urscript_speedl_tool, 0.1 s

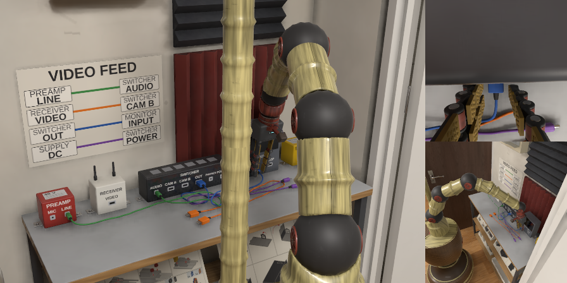R 155 670 1523, -12 97 19, 86 0 51, 34. Camera 1498, 0 36 93, 100 0 0

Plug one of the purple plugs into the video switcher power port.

speedl(in_tool([-0.016, 0.005, -0.032, 0.00, 0.00, 0.00]), a=5)
rq_move(190)
